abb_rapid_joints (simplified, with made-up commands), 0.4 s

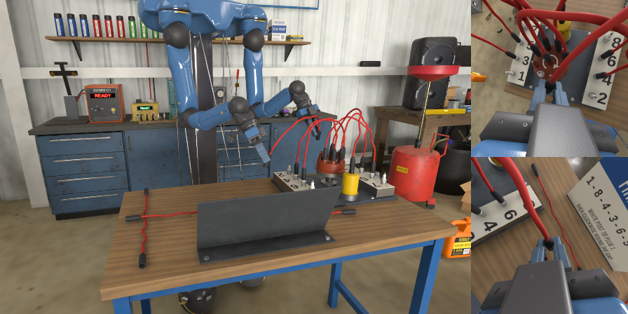R joints -10 6 105 6 -78 -41, 577 -107 190, 52 19 -83, 70 -66 28, 18. L joints 1 -1 123 -5 -90 -21, 517 242 234, 53 10 -84, -24 -94 -26, 18. Torso joints 825. Base. Camera 1354 -783 515, -79 54 -30, 57 82 0
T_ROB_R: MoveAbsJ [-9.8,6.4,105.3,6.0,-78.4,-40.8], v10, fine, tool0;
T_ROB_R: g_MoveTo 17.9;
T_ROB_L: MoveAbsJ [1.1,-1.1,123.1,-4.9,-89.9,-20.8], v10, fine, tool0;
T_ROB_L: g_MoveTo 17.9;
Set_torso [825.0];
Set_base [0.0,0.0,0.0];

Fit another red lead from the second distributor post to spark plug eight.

T_ROB_R: MoveAbsJ [-10.6,7.5,103.5,7.2,-76.7,-38.8], v40, fine, tool0;
T_ROB_R: g_MoveTo 0.5;
T_ROB_L: MoveAbsJ [2.4,-1.3,123.6,-3.6,-88.4,-19.0], v20, fine, tool0;
T_ROB_L: g_MoveTo 0.4;
Set_base [0.2,0.4,0.0];
